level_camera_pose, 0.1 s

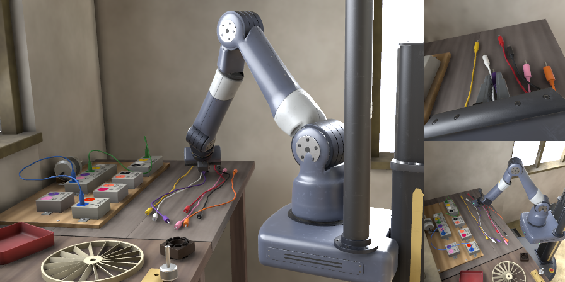R -44 438 1689, 0 62 79, 100 0 1, 11. Base. Camera 458, -1 20 98, 100 4 0
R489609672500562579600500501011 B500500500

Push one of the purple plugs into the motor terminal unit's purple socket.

R488604672501564577600504496000
